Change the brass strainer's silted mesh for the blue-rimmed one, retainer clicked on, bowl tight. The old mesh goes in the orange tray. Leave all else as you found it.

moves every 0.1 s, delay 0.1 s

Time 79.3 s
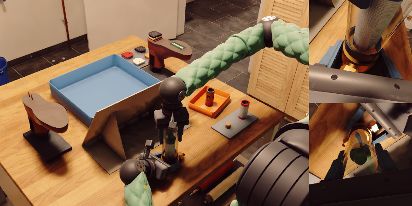C537 R516723483500600500401500486056e614655560 L518747484561542567574500433068e517754329

R501500499500550500500
R501500499500556500500
R501500499500557500500
R500500499500558500500
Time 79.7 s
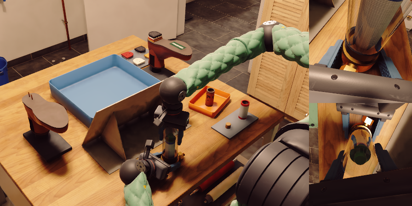C537 R516723483500600500415500553056e616661559 L518747484561542567574500433068e517754329

R500500499500558500500
R500500499500557500500e502518495
R500500499500557500500
R500500499500557500500
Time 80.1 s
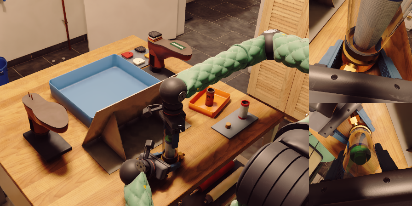C537 R516723483500600500481500598056e617668557 L518747484561542567574500433068e517754329

R500500499500559500500
R500500500500559500500
R500500500500557500500
R500500500500558500500e503521492
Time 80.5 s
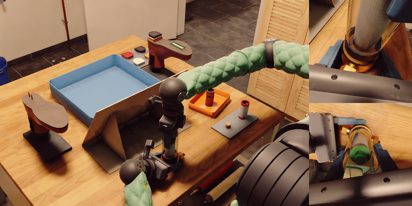C537 R516723482500600500560500580056e618677554 L518747484561542567574500433068e517754329

R500500500500558500500
R500500500500557500500
R500500501500557501500
R500500501500558501500
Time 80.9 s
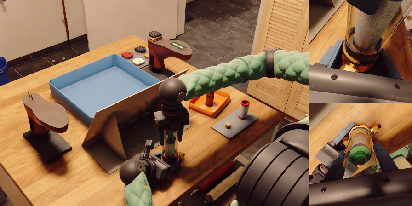C537 R516723482500600500599500510056e620686550 L518747484561542567574500433068e517754329

R501500501500554500500
R501500501500534500500e502513493
R501500501500515501500
hold
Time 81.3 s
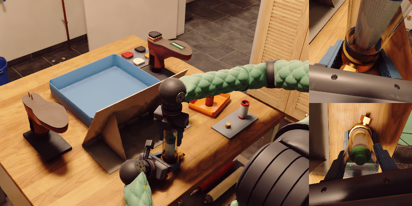C537 R516723482500600500587500451056e620692547 L518747484561542567574500433068e517754329

hold
R501500500500500500514
hold
hold
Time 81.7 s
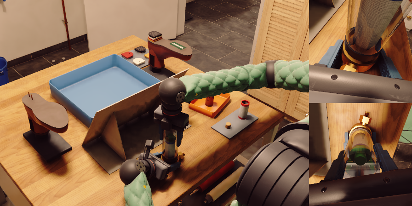C537 R516723482500600500587500450057e620692547 L518747484561541568574500433068e517754329

hold
R501499500500496500500
R501499500500478500500
R501499499500458500500
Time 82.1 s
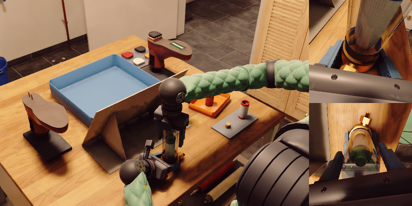C537 R516723483500600500593500462070e620691548 L518747484561542568574500433068e517754329

R500498499500448501500
R501498499500447500500
R501498500500445500500
R500498499500445500500e496477510
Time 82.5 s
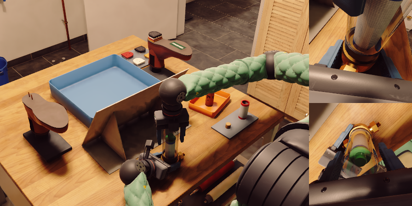C537 R516723483500600500593500536070e619682552 L518747484561542568574500433068e517754329

R501498499500445500500
R501498499500446500500
R501499500500446500500
R501499500500446500500
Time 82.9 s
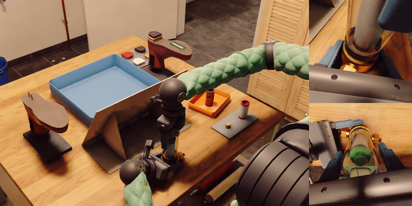C537 R516723483500600501530499595070e618673555 L518747484561542568574500433068e517754329

R500498500500446500500
R500499499500446500500e495480505
R500499499500445500500
R501498499500446500500
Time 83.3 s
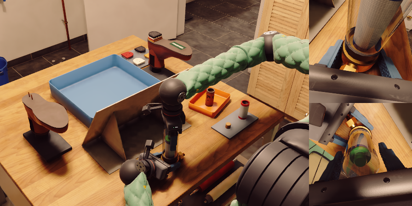C537 R516723483500600501462499593070e616665558 L518747484561542568574500433068e517754329

R501498499500445499500
R501498500500446499500
R501499499499447500500
R501499499499446500500
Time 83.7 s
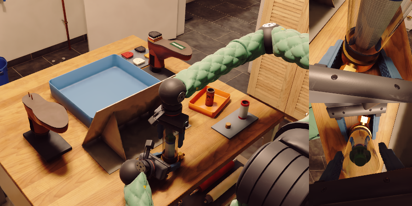C537 R516723483500600500408500539070e615658559 L518747484561542568574500433068e517754329

R501498499500445500500e495483503
R500498499500445500500
R500499499500446500500
R501499499500447500500
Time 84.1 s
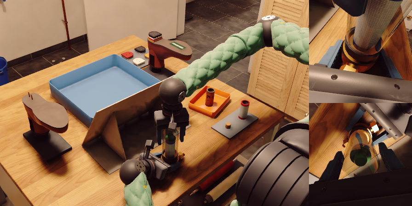C537 R516723482500600500408500461070e613652560 L518747484561542568574500433068e517754329

R501498500500446500500
R501498500500445500500e495484501
R501499500500446500500
R501499499500449500500
